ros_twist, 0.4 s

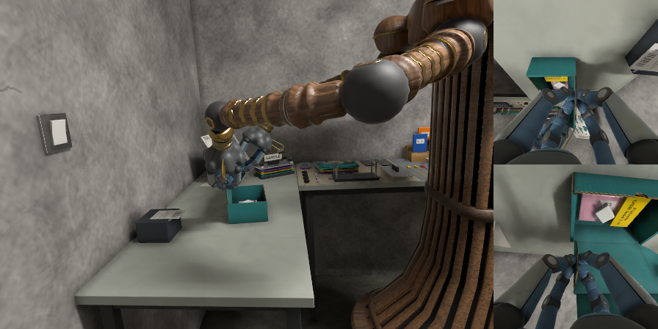R 726 -92 961, 59 12 -80, 42 81 42, 6, tips 0 -12 180, 16 1 180, 1 13 180, -15 -1 179. L 741 158 964, 12 -56 -82, 63 68 -38, 10, tips 0 15 179, 14 0 179, 1 -14 179, -13 0 180. Base. Camera 531 1135 1236, 13 -97 -21, -99 -12 -8

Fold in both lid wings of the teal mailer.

right_twist: {linear: {x: 0.000, y: 0.000, z: 0.000}, angular: {x: 0.00, y: 0.00, z: 0.00}}
right_gripper: {position: 0.000}
right_thumb: {thumb_x: 0.000, thumb_y: 0.060, thumb_z: -0.043}
right_index: {index_x: -0.076, index_y: -0.001, index_z: -0.061}
right_middle: {middle_x: -0.001, middle_y: -0.094, middle_z: -0.068}
right_ring: {ring_x: 0.090, ring_y: 0.001, ring_z: -0.062}
left_twist: {linear: {x: 0.001, y: -0.001, z: -0.001}, angular: {x: 0.00, y: 0.00, z: 0.00}}
left_gripper: {position: 0.000}
left_thumb: {thumb_x: 0.000, thumb_y: -0.058, thumb_z: -0.039}
left_index: {index_x: -0.080, index_y: 0.002, index_z: -0.060}
left_middle: {middle_x: -0.001, middle_y: 0.081, middle_z: -0.062}
left_ring: {ring_x: 0.073, ring_y: -0.001, ring_z: -0.060}
cmd_vel: {linear: {x: 0.000, y: 0.000}, angular: {z: 0.000}}
